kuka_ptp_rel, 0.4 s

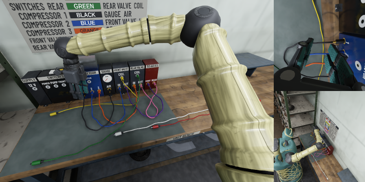R joints 119 5 77 95 -62 -74 7, 618 256 117, 2 7 -100, 97 -22 0, 41. Torso joints 514. Head -4 39. Camera 136 -6 499, 78 -5 -62, -7 -100 0

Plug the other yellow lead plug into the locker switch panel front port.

PTP_REL {A1 -3.81, A2 -8.55, A3 2.21, A4 -7.43, A5 -1.01, A6 -1.03, A7 -14.46}
GRIP(52.0)
SET_torso({t1 1.4})
